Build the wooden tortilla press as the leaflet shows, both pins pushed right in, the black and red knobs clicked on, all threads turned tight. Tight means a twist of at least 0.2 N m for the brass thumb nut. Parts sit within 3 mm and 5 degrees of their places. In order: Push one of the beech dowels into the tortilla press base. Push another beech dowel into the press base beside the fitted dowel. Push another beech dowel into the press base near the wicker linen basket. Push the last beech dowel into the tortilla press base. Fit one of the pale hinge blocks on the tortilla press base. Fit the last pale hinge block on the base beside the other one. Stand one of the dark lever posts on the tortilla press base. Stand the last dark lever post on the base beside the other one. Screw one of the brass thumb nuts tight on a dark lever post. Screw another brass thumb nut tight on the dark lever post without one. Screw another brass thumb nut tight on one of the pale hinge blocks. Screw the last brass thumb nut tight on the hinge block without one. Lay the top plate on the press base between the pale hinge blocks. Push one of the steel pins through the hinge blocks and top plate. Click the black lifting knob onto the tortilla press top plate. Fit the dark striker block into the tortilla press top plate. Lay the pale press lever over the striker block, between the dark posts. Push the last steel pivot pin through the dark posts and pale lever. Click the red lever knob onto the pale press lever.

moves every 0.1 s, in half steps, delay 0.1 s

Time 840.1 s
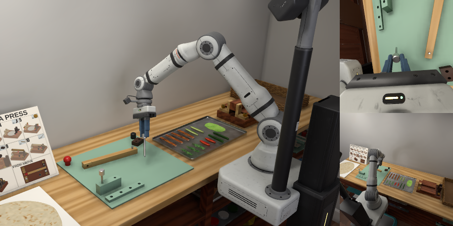C523 R482692622504585447438544565021e545586618

R569514595469528520500
R571510592471530524500
R573508592475532527500
R575504592480536531500
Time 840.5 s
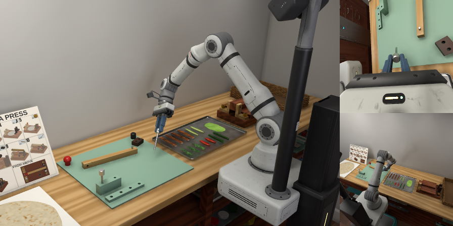C523 R497696643479569430445550567021e556590636

R577502592484538533500
R581500592488540533500
R585500590492540532500
R587498588498542532500
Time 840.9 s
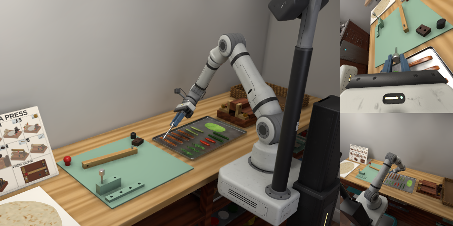C523 R514696664444550434453547575021e573593652

R591498585500544532500
R594498581504544530500
R600498579507546528500
R604498575511546525500
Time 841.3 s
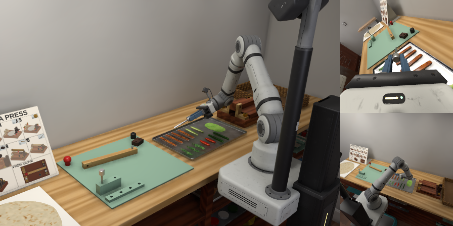C523 R534696683416533457470538588021e592596661

R608498570513546523500
R612500564513546519500
R615502558515548517500
R619500552517548515500
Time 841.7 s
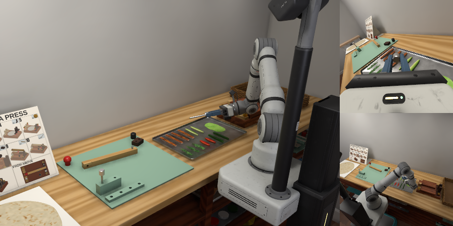C523 R557696698402519492497526597021e613600665

R623502546517548511500
R626504539516548507500
R628504531516548505500
R629506521516548503500
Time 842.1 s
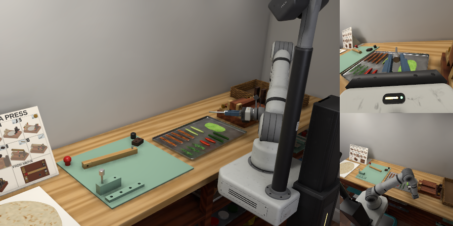C523 R584696709405509530531515594021e632603664

R631506513516548501500
R625506509516546499500
R613506510514540497500
R577504510510528497500
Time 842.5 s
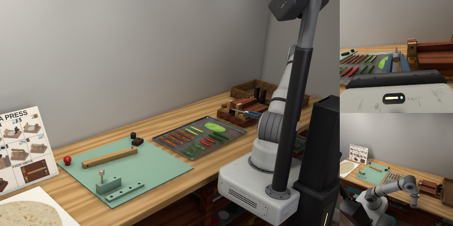C523 R612698712421502562562504578021e649605659

R539502510504518500500
R511502509502508500500
R498500508
R496500504500500500500
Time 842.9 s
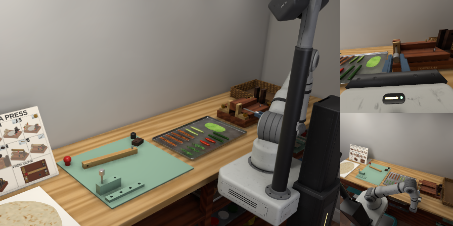C523 R623698714432500573573500568021e654607657

hold
hold
hold
R494500506
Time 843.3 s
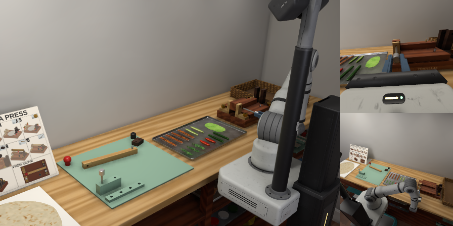C523 R623698715432500573573500568021e654607657

R489500513
R485502519
R483500519
R485500515
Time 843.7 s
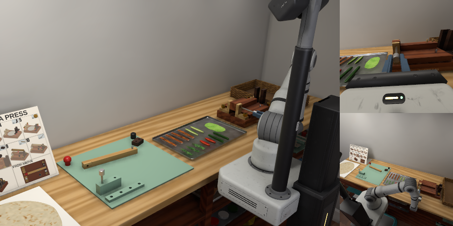C523 R621699717432500573573500568021e652608658

R491498511
R494500506
hold
hold
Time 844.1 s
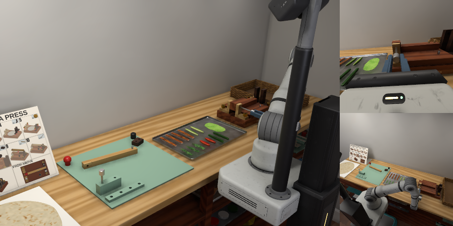C523 R619699719431499573573500569021e650608660

R500500502
R498500504
R495500510
R487500515
R485500519
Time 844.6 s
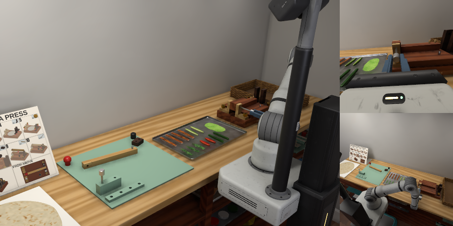C523 R618699720431499573573500569021e649608660

R485500519
R489500513
hold
hold
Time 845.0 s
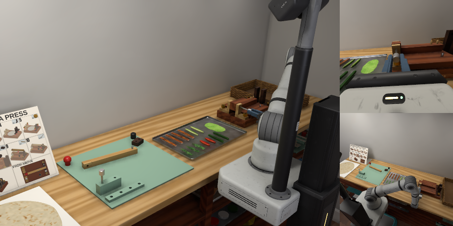C523 R615699723431499573573500569021e647608662

hold
R493500510
R485500519
R477500525
R473500527
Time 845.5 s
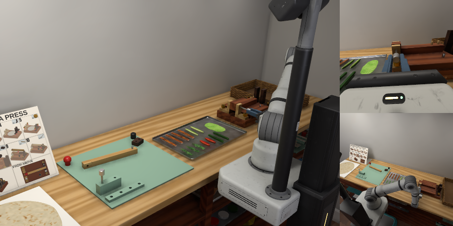C523 R614699725431500573573500569021e645608662

R474500529
R474500529
R477500525
R479500523
